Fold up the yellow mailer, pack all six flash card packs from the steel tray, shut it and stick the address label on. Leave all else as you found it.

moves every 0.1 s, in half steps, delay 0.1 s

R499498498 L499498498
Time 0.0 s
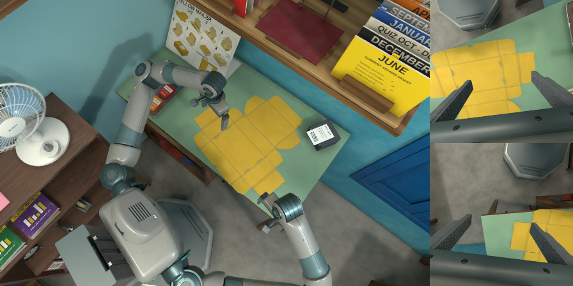C570 R554788279500600500440500580128e581758209 L499781385500600500440500580128e430752418

B496497500
B487488500
L497496495 B475477500
B466469500
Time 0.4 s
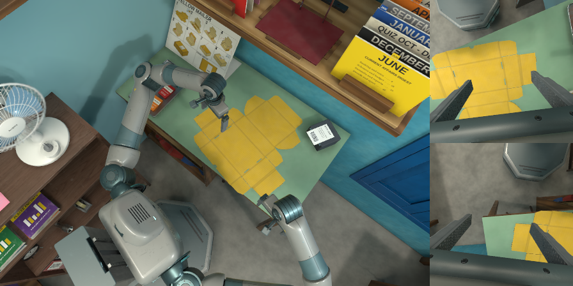C570 R553788276500600499440500580128e580758206 L498782381500600499440501580128e430752416

B461465500
B461465500
B466470500
B477480500
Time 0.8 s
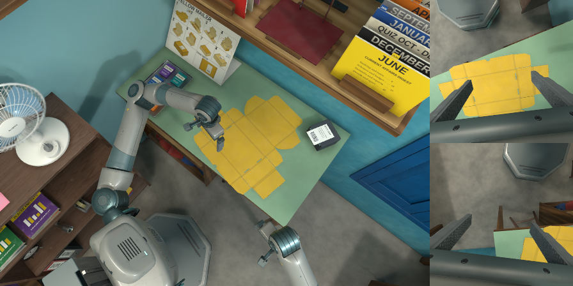C570 R549787253500600500440500580128e576758185 L493781358500600500440500580128e426751395

B490491499
hold
hold
hold
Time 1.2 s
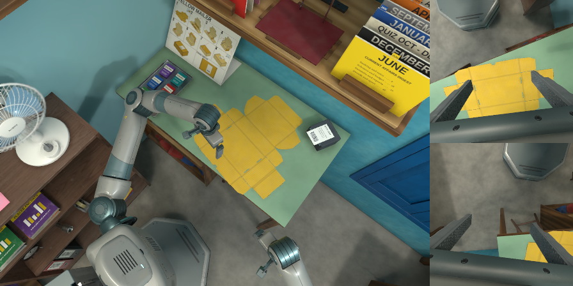C570 R548788248500600500440500580128e575759177 L493782354500600500440500580128e425752387

hold
R496496493
hold
hold
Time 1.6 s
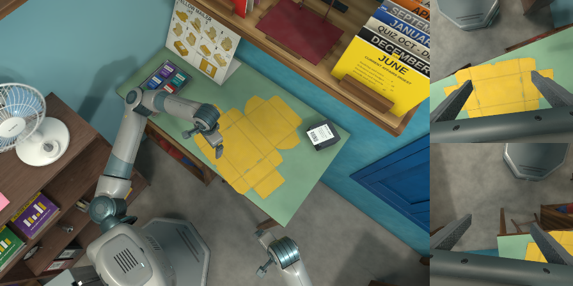C570 R548787248500600500441500580128e575758177 L492781353500600500440500580128e425751387

hold
R499494498 L497494499
R498488497e501494502 L498488497e503492501
R499480498e501484502 L498480497e502482499
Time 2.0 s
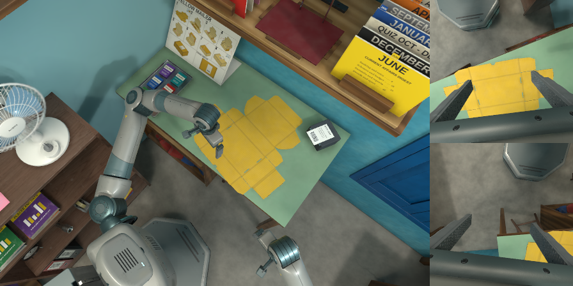C570 R548787248500600500441500580128e575758177 L492781353500600500440500580128e425752387

R497474499e501476502 L499472498e503476501
R497466499e501468502 L497466499e503468501
R497456499e501460502 L497456499e503460501
R497446499e501450502 L497448499e502450499
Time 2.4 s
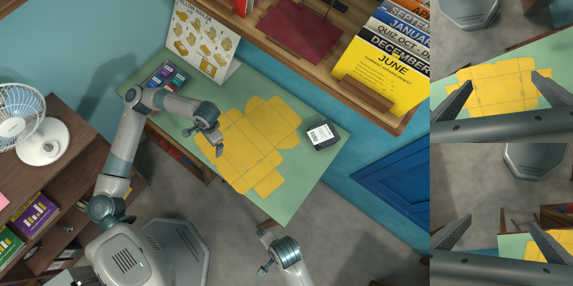C570 R548783248500600500441500580128e575755177 L493777353500600500440500580128e425748387

R499438498e499444503 L499438498e503444498
R499430498e500440504 L499430498e505440497
R499432498e500440504 L499430498e506440498
R497432499e500440504 L497432499e504440500
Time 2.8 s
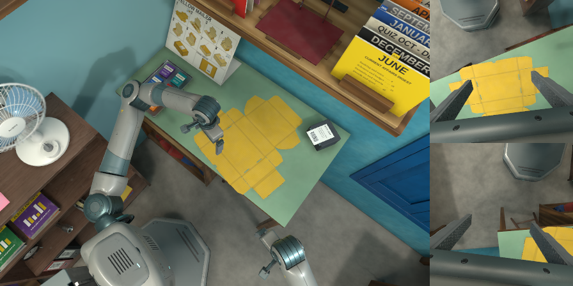C570 R548774248500600500441500580128e575746177 L493767353500600500440500580128e425739387

R497434499e499438503 L497434499e504440500
R497436499e499440503 L497436499e502440499
R497444499e501448502 L497444499e503446501
R499442498e501446502 L499442498e503446501
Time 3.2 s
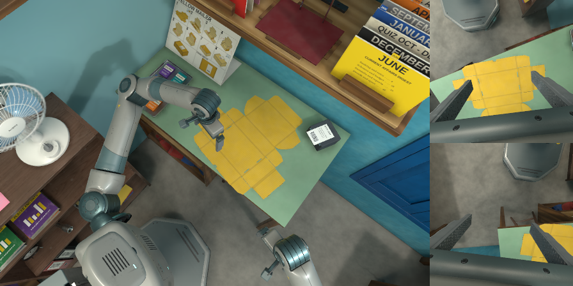C570 R548764248500600500441500580128e575736178 L492757353500600500440500580128e425730387

R499440498e501444502 L499442498e503444501
R499436498e501442502 L499438498e503440501
R497436499e501440502 L496436498e503440501
R497436499e501440502 L496436498e503440501
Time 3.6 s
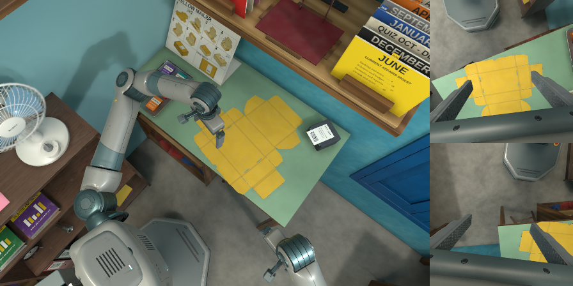C570 R548754248500600500441500580128e575727178 L493748353500600500440500580128e425720387

R497436499e501438502 L497434499e503438501
R497434499e499438503 L499434498e504438500
R499436498e501442502 L499436498e504440500
R499436498e501442502 L499436498e504440500
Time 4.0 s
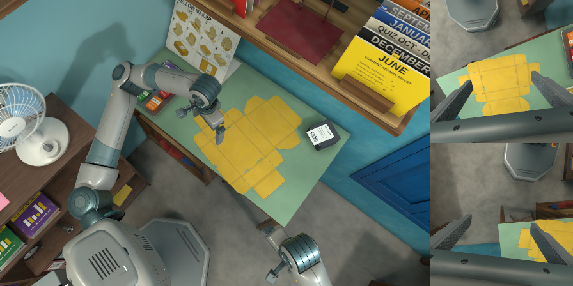C570 R548745248500600500441500580128e575717178 L492738353500600500440500580128e425710387

R499434498e501440502 L497436499e503440501
R497434499e499438503 L497434499e502438499
R496440498e499444503 L497440499e502444499
R496446498e501452502 L497446499e503450501
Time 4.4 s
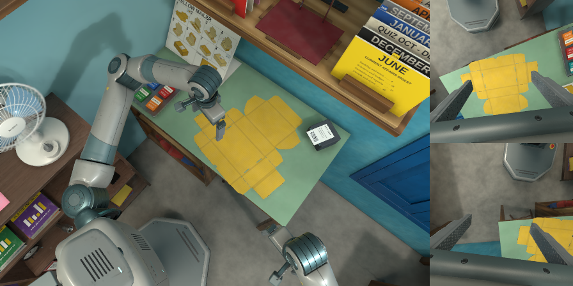C570 R548735248500600500441500580128e575707178 L493728353500600500440500580128e425701387

R497446499e501450502 L499446498e504448500
R499444498e501448502 L499444498e504448500
R499444498e501448502 L498444497e504446500
R499442498e501446502 L496442498e503446501
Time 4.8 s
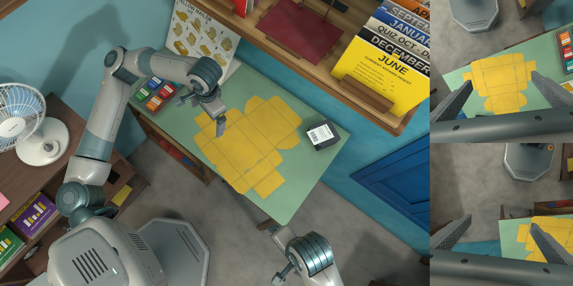C570 R548726248500600500441500580128e575699178 L493720353500600500440500580128e425692387

R497440499e501444502 L496440498e503444501
R497438499e501442502 L497438499e503442501
R497436499e500440504 L499436498e504440500
R497434499e500440504 L499434498e504438500
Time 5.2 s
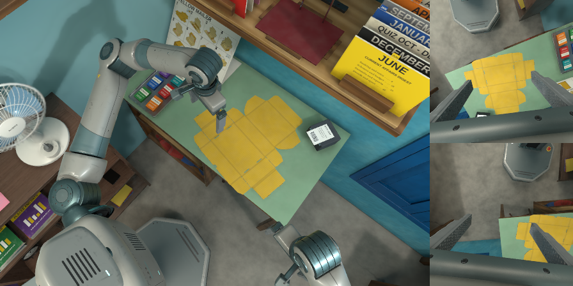C570 R548717248500600500441500580128e575690178 L492711353500600500440500580128e425683387

R496434498e499440503 L499434498e504438500
R496440498e501444502 L496438498e503442501
R496440498e501442502 L496440498e503442501
R499438498e501442502 L496438498e503440501
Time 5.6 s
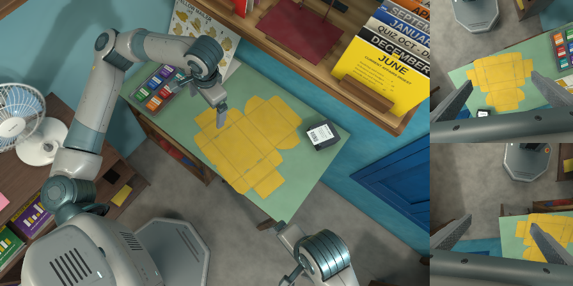C570 R548707248500600500441500580128e575680178 L493701353500600500440500580128e425673387

R499436498e501440502 L499436498e504440500
R499436498e501440502 L499436498e504440500
R497440499e501442502 L499440498e503442501
R497446499e501446502 L497446499e501444502
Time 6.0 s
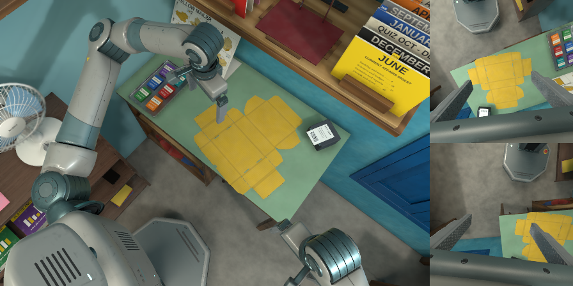C570 R548698248500600500441500580128e575671177 L493692353500600500440500580128e425664387

R497454499e501454502 L497454499e501452502
R496462498e501464502 L497462499e504462500
R496472498e501474502 L496472498e500474500
R496480498 L498480497
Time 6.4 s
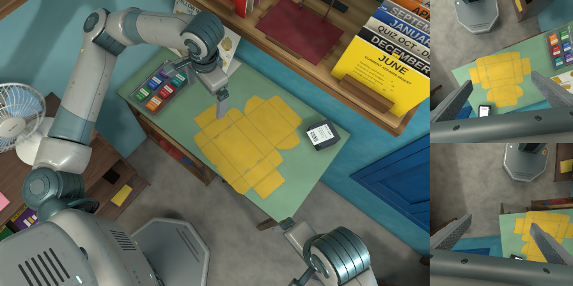C570 R548691248500600500441500580128e575662177 L493685353500600500440500580128e424655387

hold
hold
hold
L497496499
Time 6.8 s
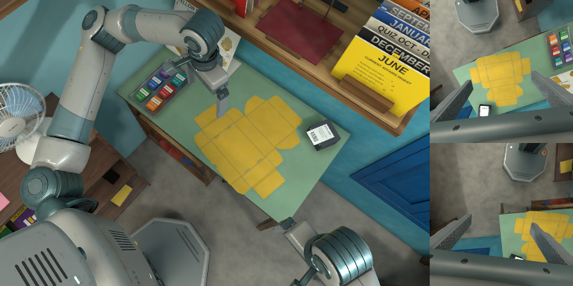C570 R548689248500600500441500580128e575660177 L493683353500600500440500580128e424653387

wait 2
L501514487503514498460e502496499
R499498498 L506532475508530495460e502496499
L508548464513542494460e499488498
L509554459513546494475e502486496
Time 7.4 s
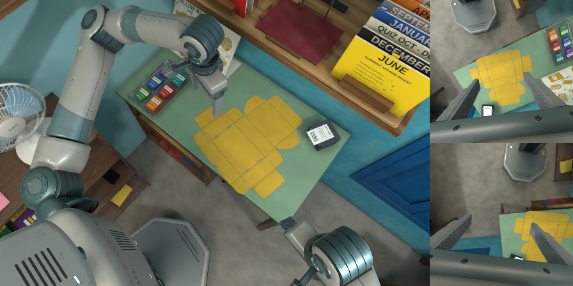C570 R548689248500600500441500580128e575660177 L493686351501600502447499585086e424653387

L511554458513548494500e502484496
L511554458513548494500e505488497
L512556459512548493500e511496495
L512556459512548493500e518514498
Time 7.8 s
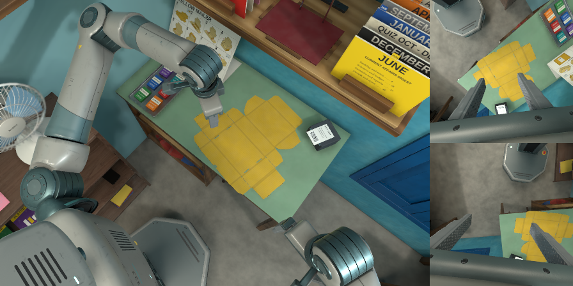C570 R548689248500600500441500580128e575660177 L495695345506599509471493595071e424650387

L512556459512548493500e522520498
L514554458513548494500e528526499
L513554457513548494500
L513556457513548494500
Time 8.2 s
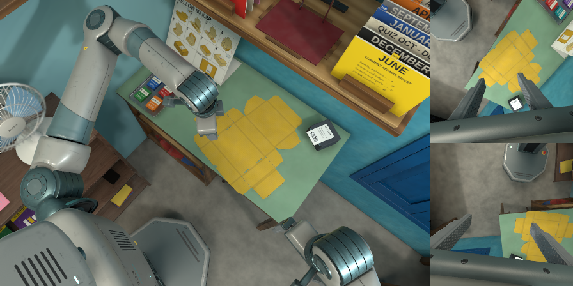C570 R548689248500600500441500580128e575660177 L498704339512598513496487599071e427652386

L513556457512548493500
L513556457512548493500
L511554458512548493500
L513554457513550494500
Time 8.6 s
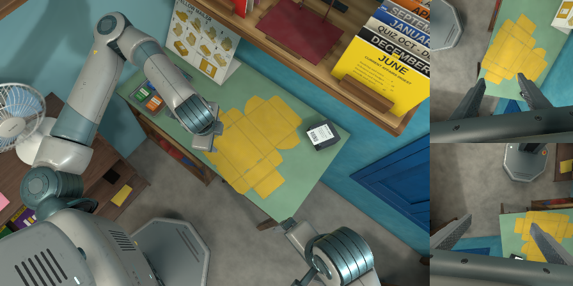C570 R548689248500600500441500580128e575660177 L500713332520597516521480596071e432657386

L513554457513550494500
L513554457513548494500
L512554455513548494500
L512554455513548494500
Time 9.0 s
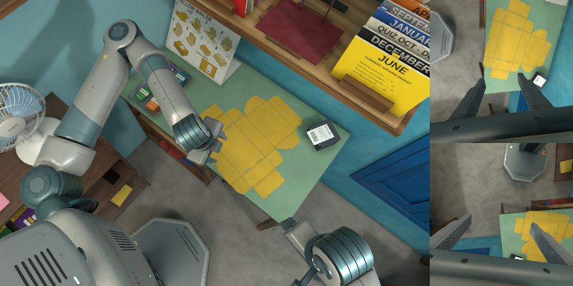C570 R548689248500600500441500580128e575660177 L502722326527595517545472585071e437662385

L512554455512548493500
L512554455512548493500
L512556455512548493500
L512556455513548494500
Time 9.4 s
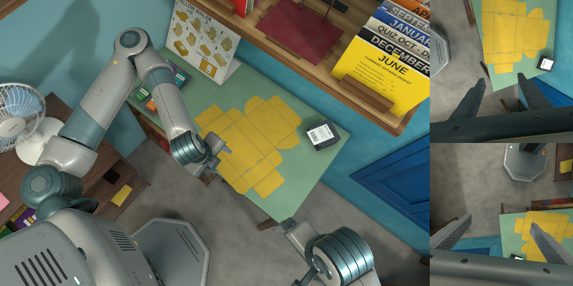C570 R548689248500600500441500580128e575660177 L505731319534593515564465569071e441668383

Re499500503 L513556454513548494500e522554491
L512554452513548494500e522554491
L512554452512548493500
L511554453512548493500
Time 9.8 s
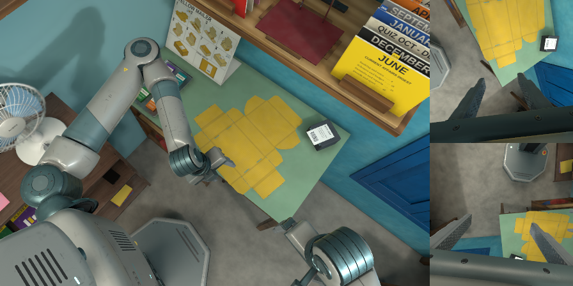C570 R548689248500600500441500580128e575660177 L507740312541591512578459547071e446676381

L511556453512548493500
L511554453513548494500
L511554453513548494500
L510552456513546494500
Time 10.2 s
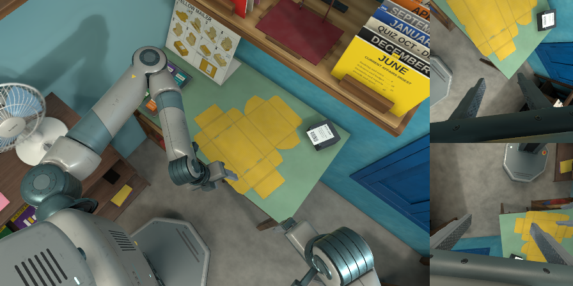C570 R548689248500600500441500580128e575660177 L509749304546588507586453523071e449683379

L506538468508534495500
hold
L499506491
hold
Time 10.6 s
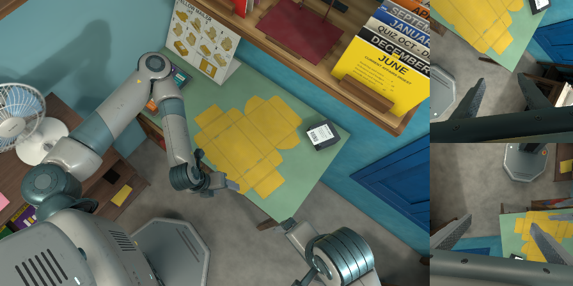C570 R548689248500600500441500580128e575660177 L511754300549587502587451505071e451687378

hold
hold
hold
hold
L496498500
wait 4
L496498498e489530502
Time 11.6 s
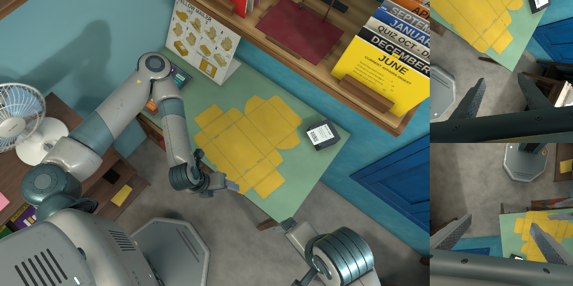C570 R548689248500600500441500580128e575660177 L510755300550587502587450505071e451688378

Le483560499
Le475588497
R496498500 Le473600491
Le472604485
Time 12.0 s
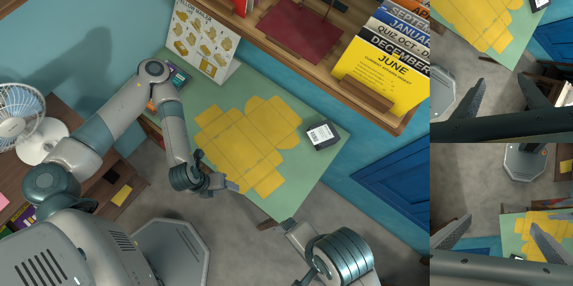C570 R548689248500600500441500580128e575660177 L510755299549587502587451505071e449695378

Le473604479
Le474602474
Le475602468
Le478600464
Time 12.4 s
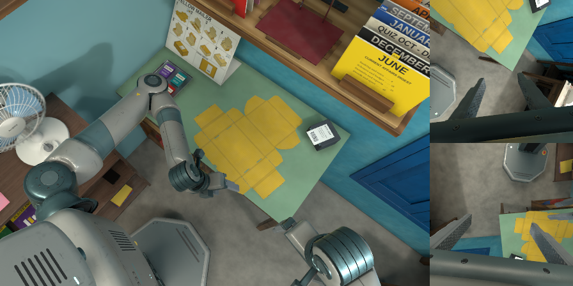C570 R548689248500600500441500580128e575660177 L510755299549587502587451505071e445711375

Le479598459
Le480598453
Le481596448
L497498499502500499500e483594442
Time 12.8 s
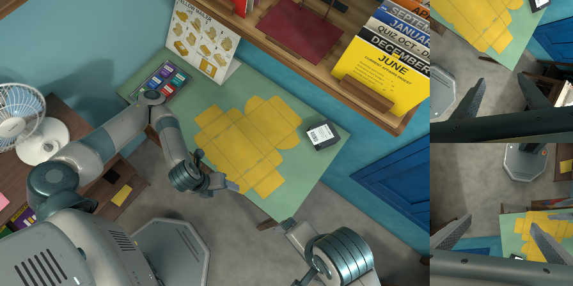C570 R548689248500600500441500580128e575660177 L510755299549587501587451505071e442726369

Le485590439
Le487578442
hold
L497500502
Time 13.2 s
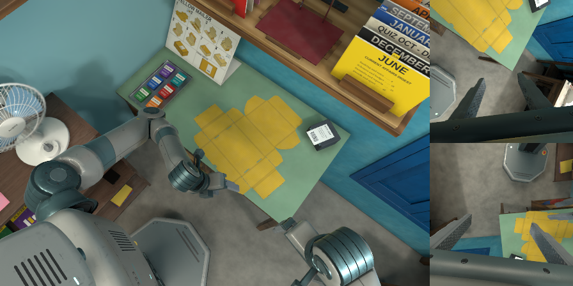C570 R548689248500600500441500580128e575660177 L510754299549587502587451504071e439740359

hold
hold
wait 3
R498502504502504499500
R502508511502510499500
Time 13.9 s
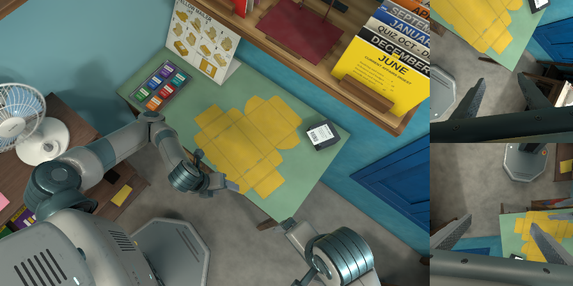C570 R548689248500600500441500580128e575660177 L510755300550587502587450504071e439743357

R506518520504518500500
R510528531508528497500e505530508
R517540542511538498500
R522552550514546496500
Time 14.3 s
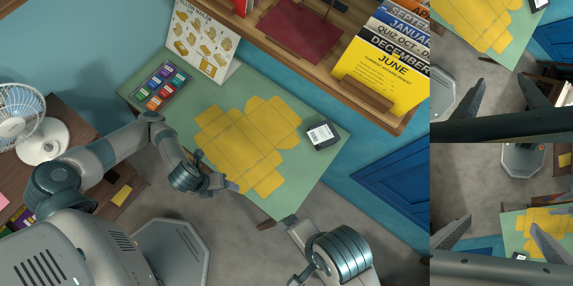C570 R549692250500600502447498585128e575661177 L510755299550587502587450504071e439743357

R527560558517554497500
R532570565521562496500
R535578570524570497500
R538584575528574499500
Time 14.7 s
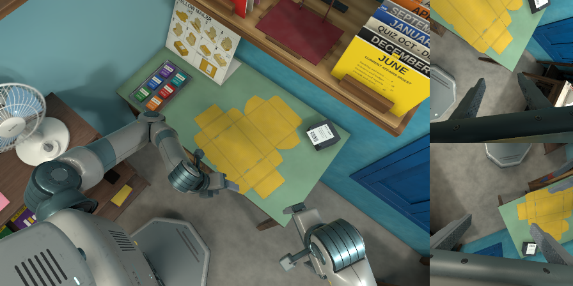C570 R554701259503600509472492596128e576668179 L510755300550587502587450504071e439743357

R540590579531578500500
R541594580532580501500
R540596579535582504500
R539596577538580504500
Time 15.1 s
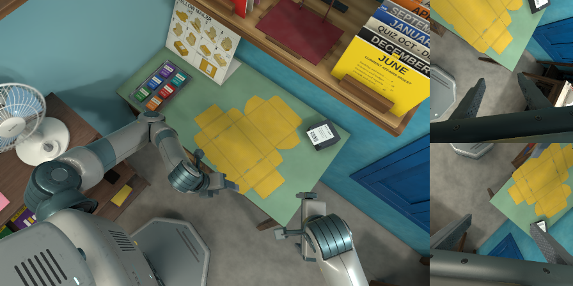C570 R561715271510597521513478597128e576677180 L510755299550587502587450504071e439743357

R535594575541578505500 L497498499
R530590571542576507500e490582499
R524588565544572510500e487576499
R519582561543566513500e486576492
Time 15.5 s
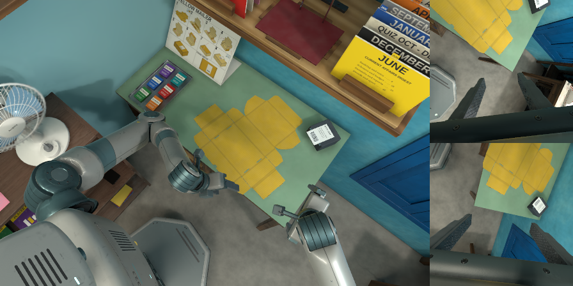C570 R567730282519592534552461576128e575689180 L510755299550587502587450504071e439743357

R514578555543560513500e484572493
R508570550542554514500e482570495
R499564543540548515500e483562492
R493556538537542514500e483558492
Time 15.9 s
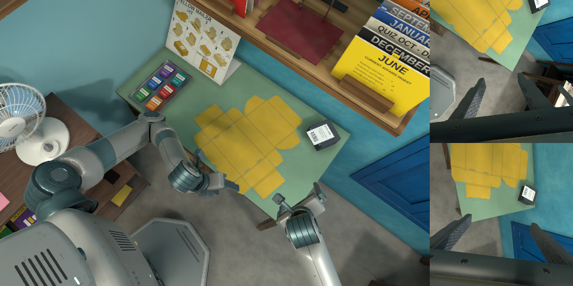C570 R571743292527585546576452544128e573700180 L510755299550587502587450504071e439743357

R490548532533534515500e484550493
R488542526530528514500e484544493
R488534522525522513500e486538492
R489526516521518511500e489530493
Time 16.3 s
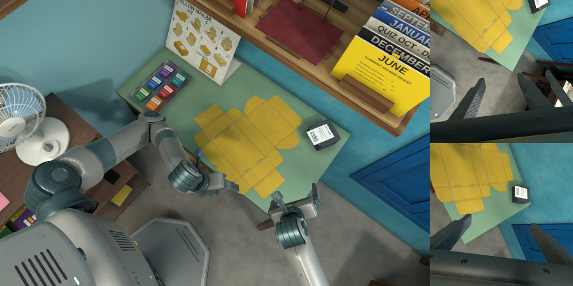C570 R570751297531578555586453518128e570709179 L510755299550587502587450504071e439743357

R489518512517514508500e491522496
R491510508
hold
hold
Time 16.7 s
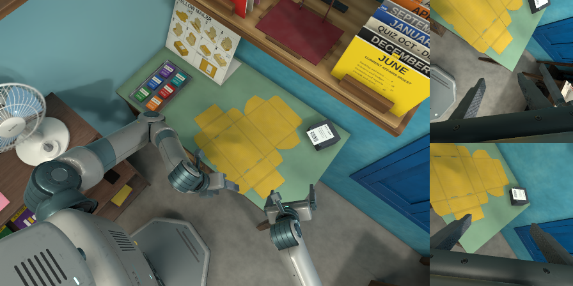C570 R569755299532573560590456505128e569713177 L510755299550587502587450504071e439743357

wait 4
R496496498
hold
R494496499
hold
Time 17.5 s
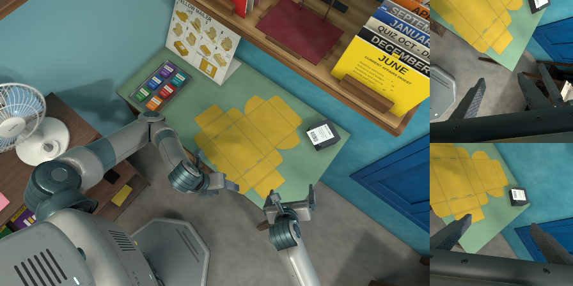C570 R568756300532573560590456505128e568713177 L510755299550587502587450504071e439743357

hold
hold
hold
B503498507
B508493519
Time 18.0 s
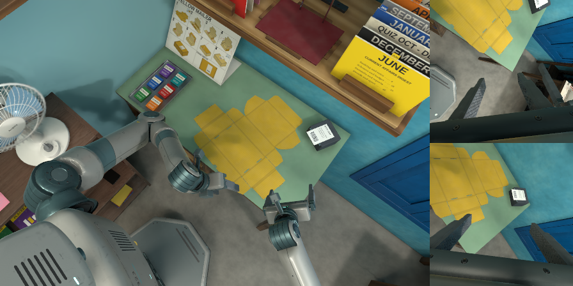C570 R568755300532573560590456505128e568713177 L510755300550587502587450504071e439743357

B513488532
B519485544
B524482555
B528478564
